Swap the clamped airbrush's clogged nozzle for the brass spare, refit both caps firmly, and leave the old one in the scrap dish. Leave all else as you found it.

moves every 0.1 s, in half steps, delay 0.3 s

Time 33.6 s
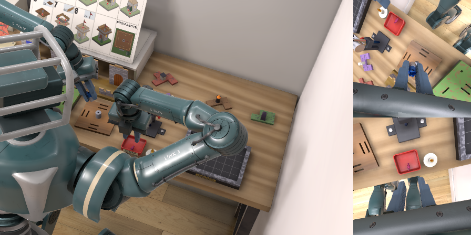C549 R495785473506599511595498467026e548710423 L462776502538591487408538496014e370709527

R548534525
R523550513
R507550504500500500500
R501536501
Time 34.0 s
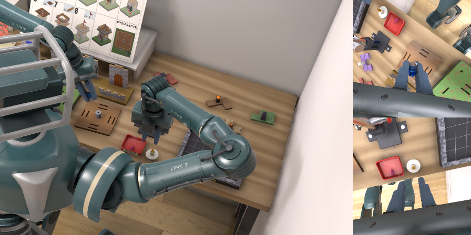C549 R510787475500600500595500467026e554720415 L462776502538591487408538496014e370710526

R499518501
hold
R500502500
hold
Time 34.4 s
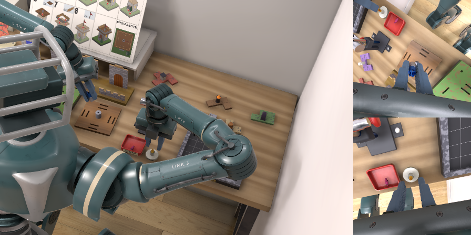C549 R512796476500600500595500468026e556723417 L462776502538591487408538496014e370710526

R500502500
R497514500
R496528502500500500494
R497528503
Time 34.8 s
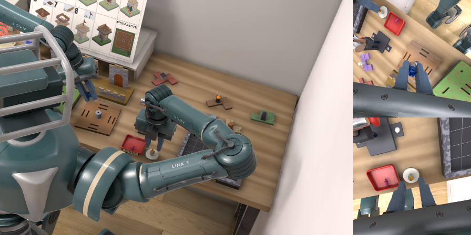C549 R511796476500600500595500468026e556723418 L462776502538591487408538496014e370710526

R499522501
R500512500
hold
hold
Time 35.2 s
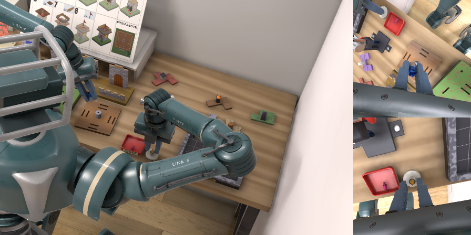C549 R511802476500600500595500468020e556724420 L462776502538591487408538496014e370710526

R500500500500500500480
hold
hold
hold
hold
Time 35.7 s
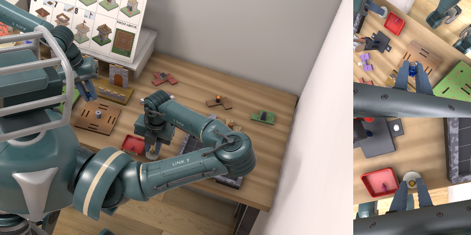C549 R511803476500600500595500468016e556725420 L462776502538591487408538496014e370710526

hold
R500484500
R500466500
R500444500
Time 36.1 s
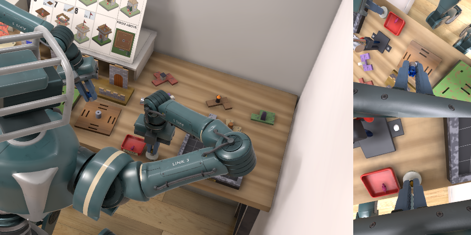C549 R511803476500600500595500468007e556725420 L462776502538591487408538496014e370710526

R500426503e494482483
R499410507e491478486
R498404511
R498400517
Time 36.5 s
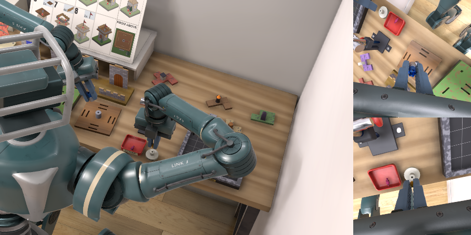C549 R511793476500600500595500468007e555722418 L462776502538591487408538496014e370710526

R497404524
R497422545
R495440568
R493468582e471478571
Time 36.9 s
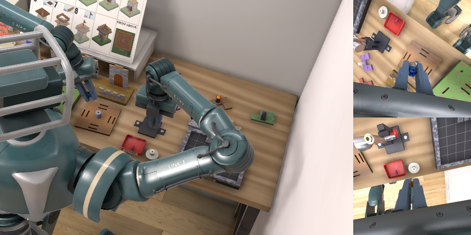C549 R511772479500600500595500467007e552716416 L462776502538591487408538496014e370709526

R491492584e474490573
R495510571e480498560
R497522551
R499530528
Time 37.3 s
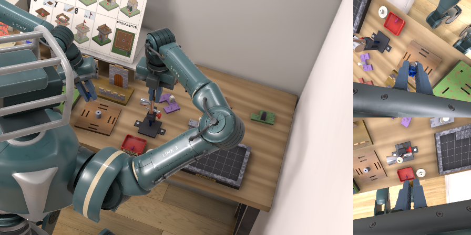C549 R509761494500600499595500467007e546709426 L462776502538591487408538496014e370709526

R499528510
R500518500
hold
hold
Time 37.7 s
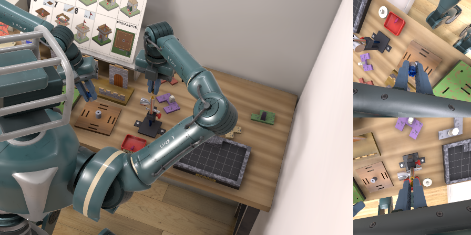C549 R509766504500600500595500467007e543709437 L462776502538591487408538496014e370709526

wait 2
R501502499
hold
R500504500
R500504500
R500506500
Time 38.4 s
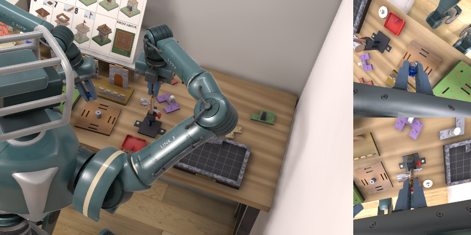C549 R509768503500600500595500467007e543710437 L462776502538591487408538496014e370709526

R500508500
R500510500
R500510500
R500510500
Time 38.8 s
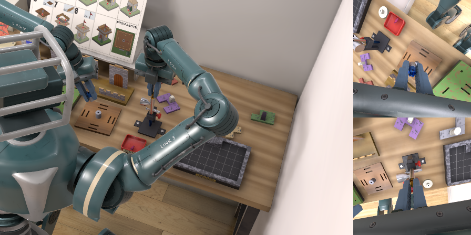C549 R509768503500600500595500467007e543710437 L462776502538591487408538496014e370709526

R500508500
R500500500
hold
hold
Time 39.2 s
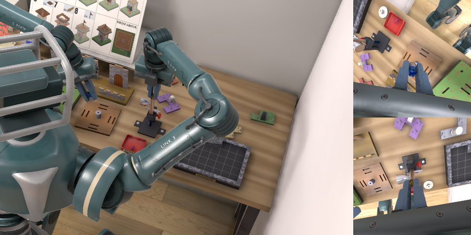C549 R508770503500600500595500467007e544710437 L462776502538591487408538496014e370709526

hold
hold
hold
R500500500500500500513
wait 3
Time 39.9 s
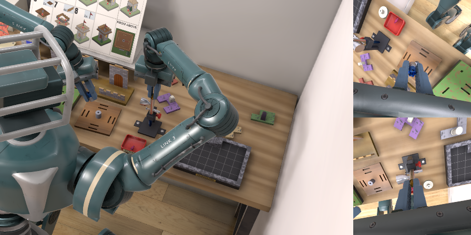C549 R508770503500600500595500467007e544710437 L462776502538591487408538496014e370709526

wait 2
R500478500
R503456497
R519446488
R541446475 L503498500500498500500
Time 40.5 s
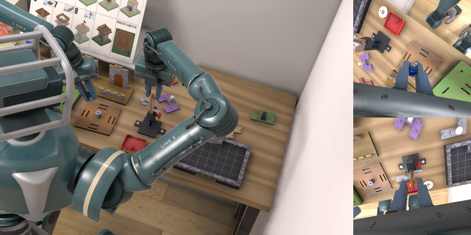C549 R508770503500600500595500467020e544710437 L462776502538591487408538496014e370709526

R565458464500496500500 L518492501496484504500
R580476457500494500500 L538484500492466506500
R588486450500492500500e534530439 L559476500489448512500
R588486450500492500500e531532442 L572470501487436518500
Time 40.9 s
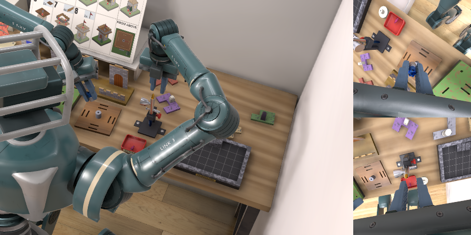C549 R513759501500600500595500467020e544708432 L463776502538591487408538495014e370709526

R583486454500494500500e523528448 L579466502487428520500
R576488458499494499500e518526454 L582464502488424522500
R566490463500494497500 L581464500490424526500
R555490469 L581464500490426529500
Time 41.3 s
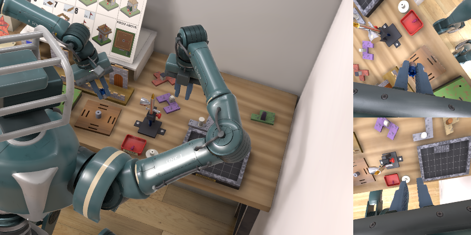C549 R532755491499600500596501473020e551713419 L474771502534594493413528459014e384701521

R540494477500496500500 L578464501494430530500
R528496485 L571468499496436529500
R515498492 L564474498498456520500
R504498498 L557482500499478510500
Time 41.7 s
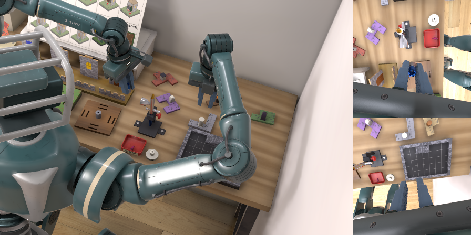C549 R546753482500600501597500476020e554718410 L492764503516599499446508416014e409695507

L535502500500492503500
L516520501
L504516501
R500500500 L500506503500500500500
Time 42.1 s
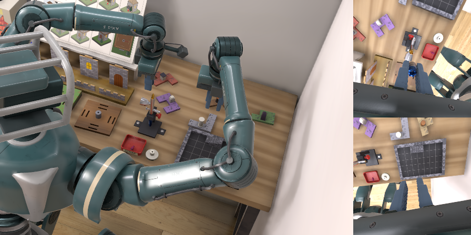C549 R550752480500600500597500478020e554719408 L506758502500600500477500403014e431702497

hold
hold
L500508500
L500518500
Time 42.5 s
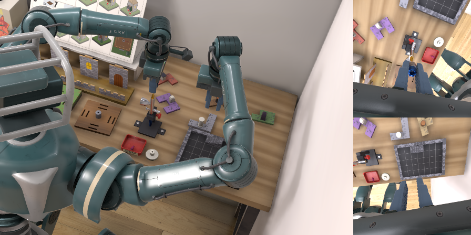C549 R550752480500600500597500478020e554719408 L508761502500600500478500402014e433704497

L500524500
L500524500
L500522500
L500520500
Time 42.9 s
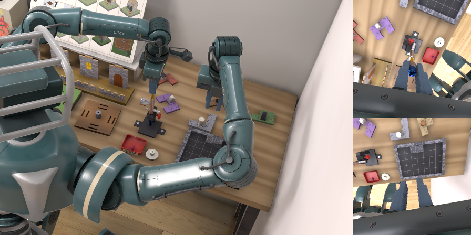C549 R550752480500600500597500478020e554719408 L508763502500600500478500402014e433704497

L501516499
L501512499
L500508500
hold
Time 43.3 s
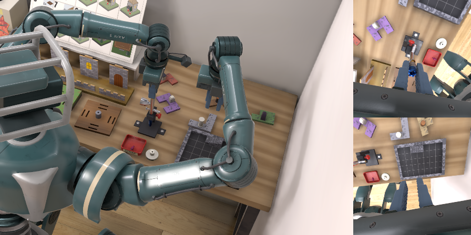C549 R550752480500600500597500478020e554719408 L508768502500600500478500402014e433705498

hold
L500502500500546500500
L500502500500592500500
L500502500499608501500
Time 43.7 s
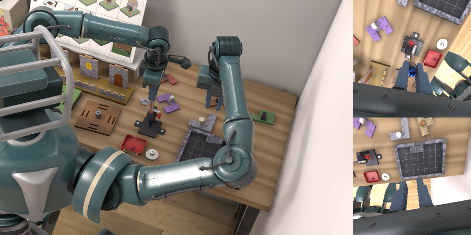C549 R550752480500600500597500478020e554719408 L508769502500600500478500402014e434705499

L500502500499610501500
L500502500499612499500
L500502500499612499500
L500502500500610500500
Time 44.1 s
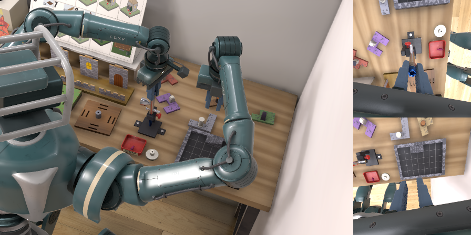C549 R550752480500600500597500478020e554719408 L508769502500600500431500427014e433708502

L500502500500610500500e501514514
L500502500500610500500
L500502500500610500500
L500502500499610501500
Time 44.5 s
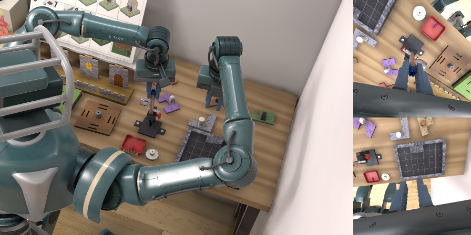C549 R550752480500600500597500478020e554719408 L508769502500600501400500503014e433712507

L500502500499610501500
L500502500499610499500
L499502501499610499500
L499502501500610500500
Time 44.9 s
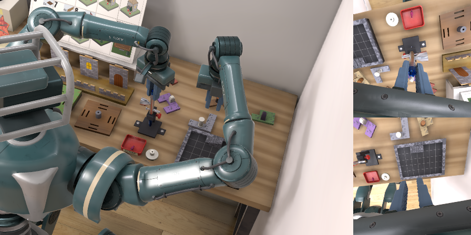C549 R550752480500600500597500478020e554719408 L508769502500600501435499576014e434716510

L499502501500610500500
L500502500499610501500
L499502501499610501500e500512506
L499502501499610499500
